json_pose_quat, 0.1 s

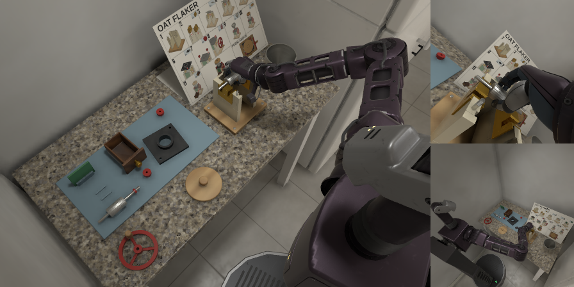R 481 -447 153, 37 -15 -92, 88 -25 40, 24, tips 13 20 104, 21 57 105, 5 57 105, -8 36 47, -18 35 42. Base. Camera 179 218 1001, 24 -44 -87, -88 -48 0
{"arm": {"position": [0.481, -0.447, 0.153], "rotation": [0.176, 0.782, 0.588, 0.105], "gripper": 0.024, "thumb": [0.013, 0.020, 0.104], "index": [0.021, 0.057, 0.105], "middle": [0.005, 0.057, 0.105], "ring": [-0.008, 0.036, 0.047], "little": [-0.018, 0.035, 0.042]}, "base": [0.000, 0.000, 0.000]}

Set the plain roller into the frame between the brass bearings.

{"arm": {"position": [0.481, -0.447, 0.140], "rotation": [0.233, 0.769, 0.576, 0.149], "gripper": 0.009, "thumb": [0.015, 0.042, 0.097], "index": [0.019, 0.045, 0.102], "middle": [0.004, 0.046, 0.101], "ring": [-0.009, 0.036, 0.047]}}
